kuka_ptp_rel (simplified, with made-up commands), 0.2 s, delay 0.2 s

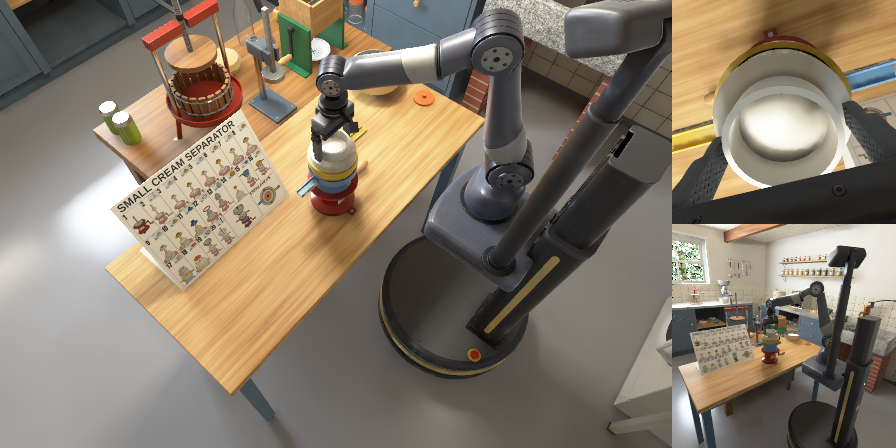R joints -32 27 80 0 73 32, 443 242 247, 0 1 -100, 1 100 1, 102. Torso joints 481. Base. Camera -66 838 1155, 33 -39 -86, -76 -65 1

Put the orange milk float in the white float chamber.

PTP_REL {A1 0.04, A2 0.00, A3 0.17, A4 0.00, A5 -0.17, A6 -0.04}
SET_torso({t1 18.4})
